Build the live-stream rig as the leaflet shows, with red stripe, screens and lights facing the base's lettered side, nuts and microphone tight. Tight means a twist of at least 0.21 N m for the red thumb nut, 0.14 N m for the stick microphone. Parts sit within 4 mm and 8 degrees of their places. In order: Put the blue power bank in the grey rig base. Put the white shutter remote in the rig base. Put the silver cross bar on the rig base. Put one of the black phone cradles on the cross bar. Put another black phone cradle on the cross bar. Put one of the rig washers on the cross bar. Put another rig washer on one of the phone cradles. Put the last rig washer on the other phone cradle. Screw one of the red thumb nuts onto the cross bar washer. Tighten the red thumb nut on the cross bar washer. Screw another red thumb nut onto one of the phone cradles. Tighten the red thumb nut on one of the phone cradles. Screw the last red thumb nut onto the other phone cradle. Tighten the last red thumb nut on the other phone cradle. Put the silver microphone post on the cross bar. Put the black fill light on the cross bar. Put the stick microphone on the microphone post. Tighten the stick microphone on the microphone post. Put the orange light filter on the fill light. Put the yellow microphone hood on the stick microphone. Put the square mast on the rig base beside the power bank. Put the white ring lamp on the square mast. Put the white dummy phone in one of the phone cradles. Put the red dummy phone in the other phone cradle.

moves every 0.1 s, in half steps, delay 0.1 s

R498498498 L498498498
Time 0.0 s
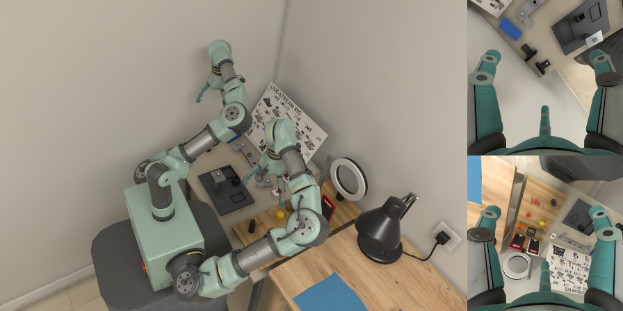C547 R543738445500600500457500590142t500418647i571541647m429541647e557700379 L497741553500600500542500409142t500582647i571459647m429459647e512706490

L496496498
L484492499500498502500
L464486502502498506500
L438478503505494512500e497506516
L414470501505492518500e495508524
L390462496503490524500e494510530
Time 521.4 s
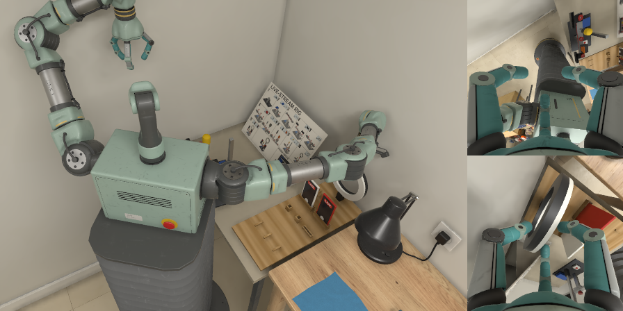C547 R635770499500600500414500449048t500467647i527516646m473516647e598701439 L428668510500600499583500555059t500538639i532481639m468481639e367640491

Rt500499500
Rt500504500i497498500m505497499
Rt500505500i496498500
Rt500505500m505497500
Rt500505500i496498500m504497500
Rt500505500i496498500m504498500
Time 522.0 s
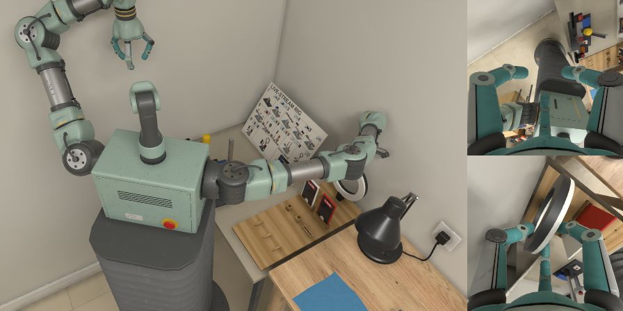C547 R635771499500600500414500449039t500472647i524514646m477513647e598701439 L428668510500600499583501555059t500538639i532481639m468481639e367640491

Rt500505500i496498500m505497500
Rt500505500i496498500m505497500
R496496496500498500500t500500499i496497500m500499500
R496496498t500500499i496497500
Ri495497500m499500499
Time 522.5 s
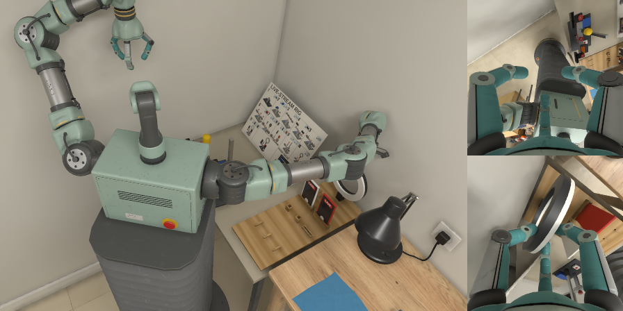C547 R635771499499600500414499448030t500476647i520512647m481511647e598701439 L428668510500600499583500555059t500538639i532481639m468481639e367640491

Ri495496500
Rt500501500i495496500
Ri494496499
Rt500502499i497497498m501499499
Rt500507497i493495495m507496497
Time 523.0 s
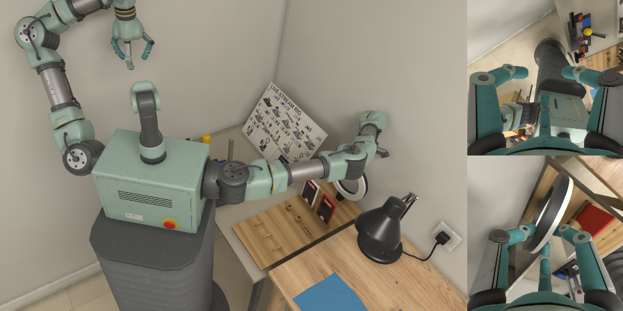C547 R635771499499600499415499448028t500474647i515510648m480511646e598701439 L428668510500600499583501555059t500538639i532481639m468481639e367640491

Rt500512495i488492492m512493494
Rt500514495i486490492m514492494
Rt500514495i489489493m509493496
Ri492489494m504494497
Rt500513495i495489495m502493498
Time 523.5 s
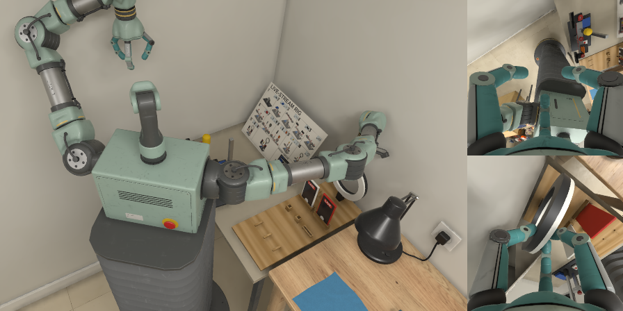C547 R635771499499600499415499448017t500476646i508509645m489509643e598701439 L428668510500600499583501555059t500538639i532481639m468481639e367640491

Ri495488495
hold
Ri496487495m502493497
hold
hold
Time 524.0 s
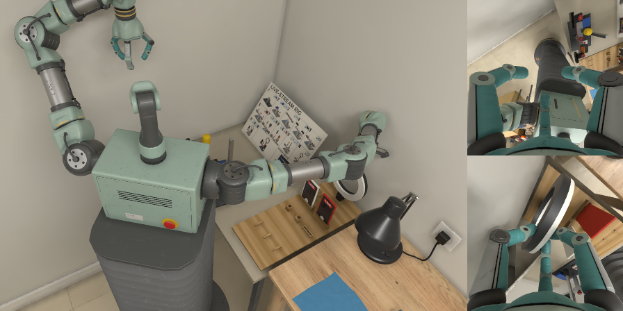C547 R635771499499600500415499448018t500476647i509508645m489508644e598701439 L428668510500600499583501555059t500538639i532481639m468481639e367640491

R494492498t500514494i496487495m501493498
hold
Ri497487496
Rm500492499
hold
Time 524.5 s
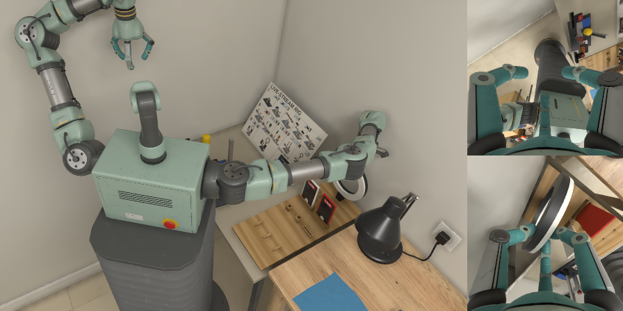C547 R634771499499600499415499448018t500475647i509508645m489508644e598701439 L428668510500600499583501555059t500538639i532481639m468481639e367640491

hold
R496478496
R496460496
R496442496i498488496m499492498
R496430496
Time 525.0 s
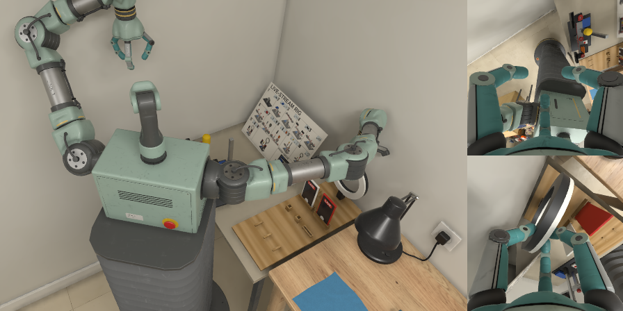C547 R634767499499600500415499448018t500475647i509508645m488507644e598700439 L428668510500600499583501555059t500538639i532481639m468481639e367640491

R494412498
R492396500
R484378501500502500500e492442508
R478368501
R474362501500504500500
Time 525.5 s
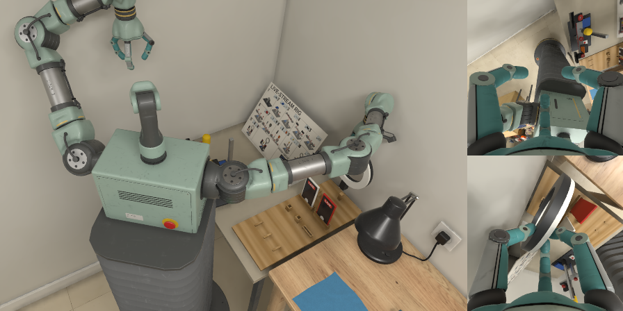C547 R633748499499600500414499448018t500475647i509507645m488507644e598692438 L428668510500600499583501555059t500538639i532481639m468481639e367640491

R474360501
R474360501t500516493
R472360501498502500500
R466362502498504500500
R458366502
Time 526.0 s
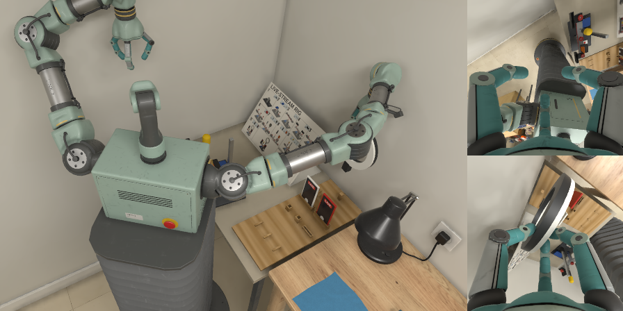C547 R628719500499600500413499450018t500475647i509507645m488507644e595678440 L428668510500600499583501555059t500538639i532481639m468481639e367640492

R436380507500504500500
R414398511
R391428514500504500500
R375454515
R365478517500504500500
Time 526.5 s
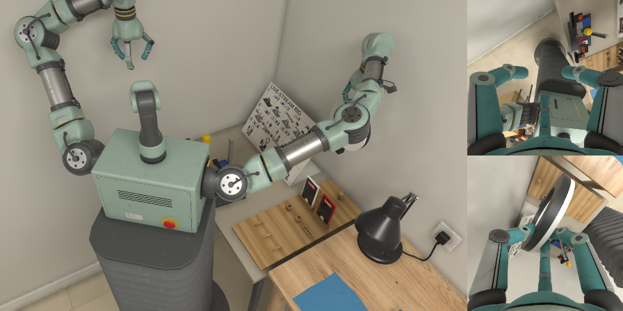C547 R613697503499600500412499452018t500475647i509507645m488507644e589664441 L428668510500600499583501555059t500538639i532481639m468481639e367640492

R361490517
R361496519
R361496519500502500500
R361496519500504502500
R361496517
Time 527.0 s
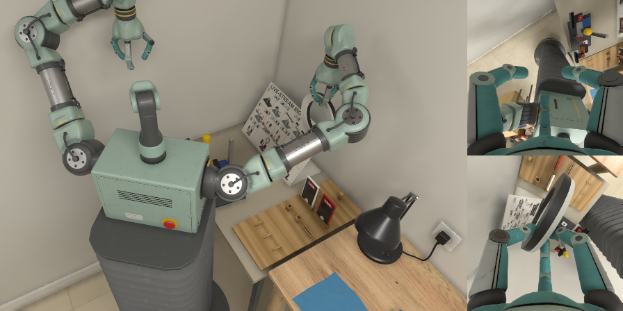C547 R584696507500600500411500454018t500475647i509507645m488507644e589664442 L428668510500600499583501555059t500538639i532481639m468481639e367640492

R361496517500504502500
R361496517
R361496519
R363496519500502500500
R363496519500504500500e452506585
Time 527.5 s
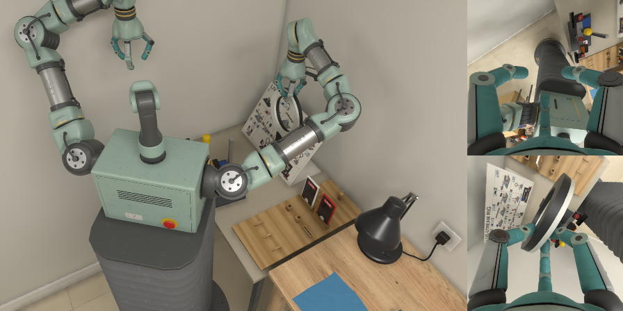C547 R555696512500600500410500456018t500475647i509507645m488507644e585664452 L428668510500600499583501555059t500538639i532481639m468481639e367640492

R361496519e447508587
R361496519500504502500e439506587
R363496519
R363496517
R367500517500502500500
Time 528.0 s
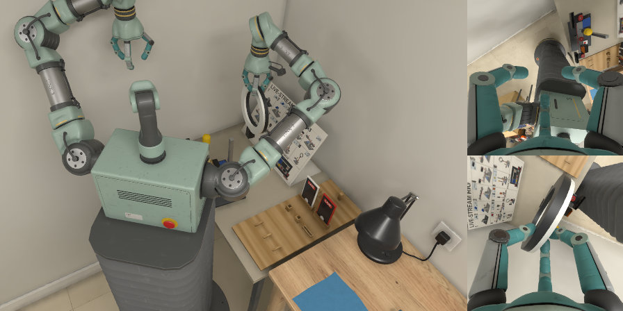C547 R526696517500600499409500458018t500475647i509507645m488507644e574665469 L428668510500600499583501555059t500538639i532481639m468481639e367640491

R387510514
R412526511
R448536505500502502500
R478538499
R496526496
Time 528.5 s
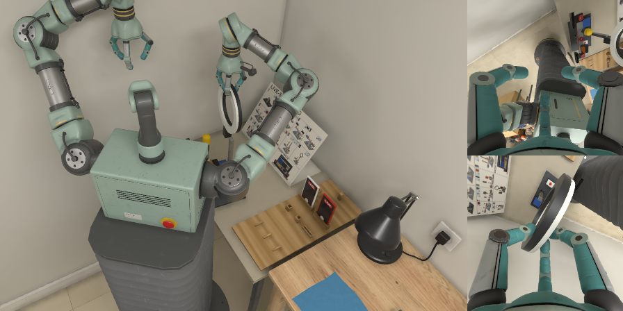C547 R506701520500600499409500459018t500475647i509507645m488507644e560667483 L427668510500600499583500555059t500538639i532481639m468481639e367640491

hold
hold
hold
hold
R500496498
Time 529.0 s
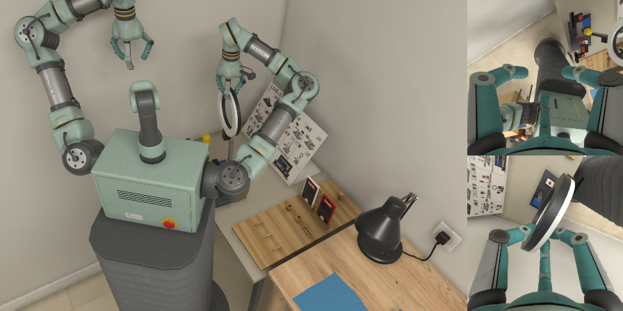C547 R506704520499600499409499459018t500475647i509507645m488507644e561670484 L428668510500600499583500555059t500538639i532481639m468481639e367640491

hold
hold
hold
hold
hold
hold
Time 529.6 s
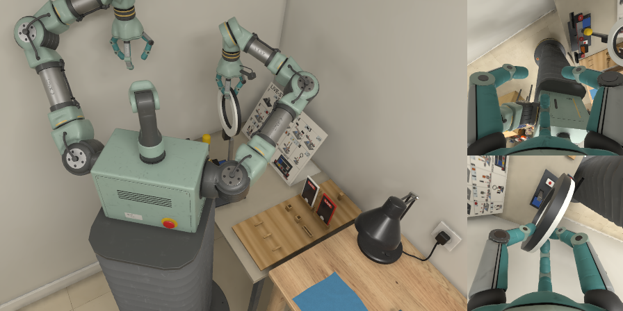C547 R506704520499600499409499459018t500475647i509507645m488507644e561670484 L428668510500600499583500555059t500538639i532481639m468481639e367640491

hold
R502498496
hold
R502500496
hold
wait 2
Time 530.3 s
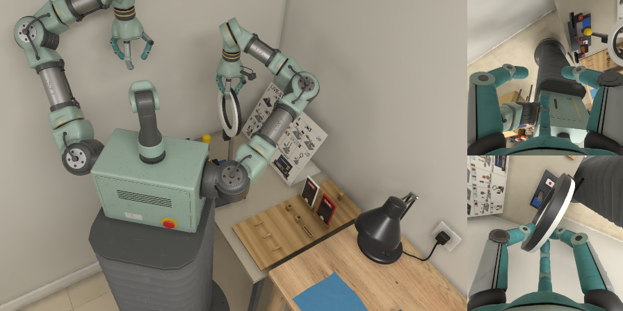C547 R506704520499600499409499459018t500475647i509507645m488507644e561670484 L428668510500600499583500555059t500538639i532481639m468481639e367640491

R510498497504496498500
R518500499504492496500
R522504501506490494500
R516508501504492494500
R510510499
R504508498
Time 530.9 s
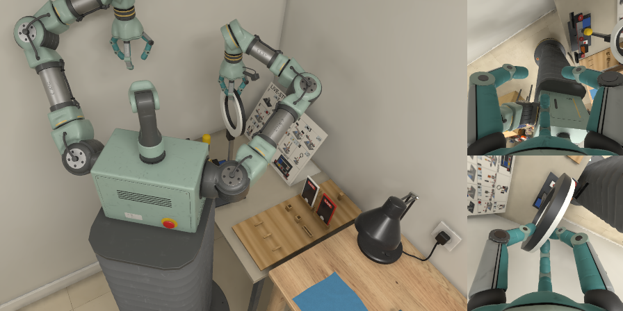C547 R509705520502600502411503455018t500475647i509507645m488507644e563670483 L428668510500600499583500555059t500538639i532481639m468481639e367640491

R502508498
R500506498
R500504496
hold
R500498496
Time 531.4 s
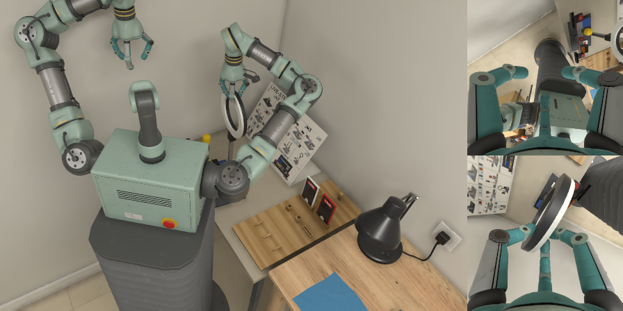C547 R510707521503600502411503454018t500475647i509507645m488507644e564671483 L428668510500600499583500555059t500538639i532481639m468481639e367640491

hold
hold
R498514498
R498530496
R500540496
R500536496
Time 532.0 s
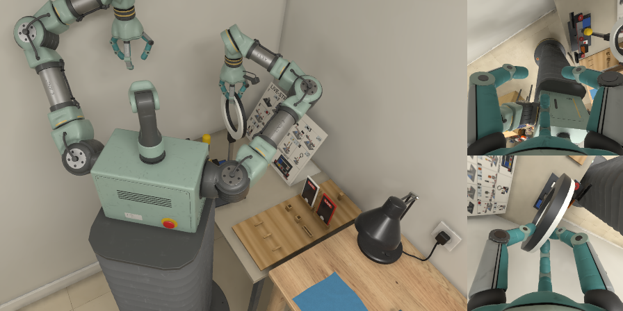C547 R510710520503600502411503455018t500475647i509507645m488507644e564673483 L428668510500600499583500555059t500538639i532481639m468481639e367640491

R500524498
R500512496t500512495i497495497m500496499
Rt500504498i500497499m500498499
Rt500499500i501500500m499500500
Rt500498500i503500500m498501500
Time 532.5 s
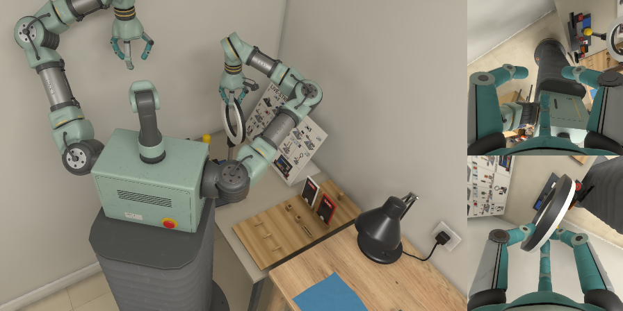C547 R510715520503600502411503454019t500474647i508508645m488507644e565677484 L428668510500600499583500555059t500538639i532481639m468481639e367640491

Rt500497500i504501500m497502500
Rt500497499i505502500m496502500
Rt500493499i515507501m490506501
Rt500496500i514506501m490506502
Rt500500501m491505502
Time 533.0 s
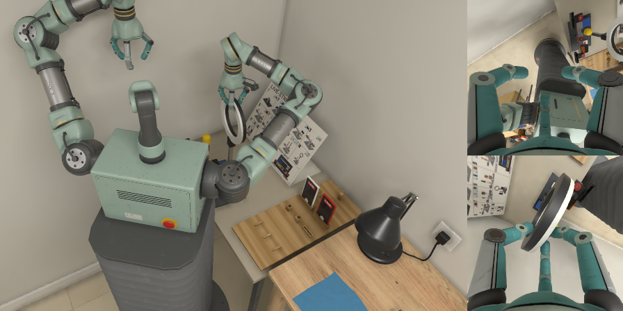C547 R510715520503600502411503455031t500469646i515511645m483510644e565677484 L428668510500600499583500555059t500538639i532481639m468481639e367640491

Rt500503500i505502501
hold
hold
R500476498i501500500
R500454498t500504500i497497500m502498501
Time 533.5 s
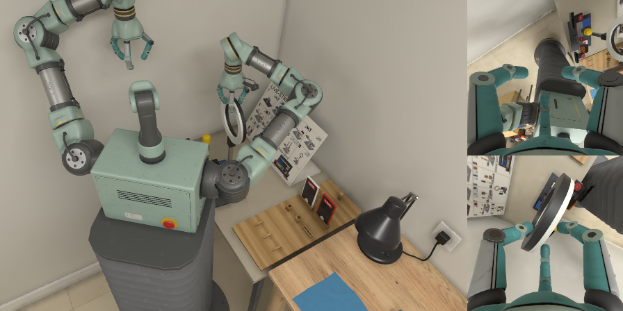C547 R510715520503600502411504455045t500469647i526516647m474515646e565677484 L428668510500600499583500555059t500538639i532481639m468481639e367640491

R500434498t500505500i496497500m503498501
R498428496t500505500m504498500
R498426496t500505500i496498500m505497500
R500430496t500503499i496498498m505497498
R500442496t500510496i486492494m514492494
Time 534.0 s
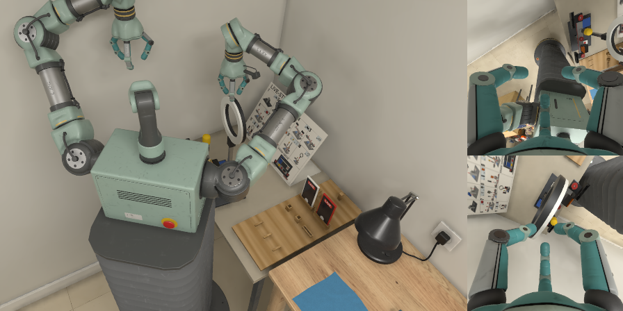C547 R510702520503600502411504454033t500476646i521512647m479512647e563668482 L428668510500600499583500555059t500538639i532481639m468481639e367640491

R500456496t500503499i496498499m504498499
R500474498t500507498i492495497m508495497
Rt500496502i506503503m494504503
Rt500496502
Ri506504503
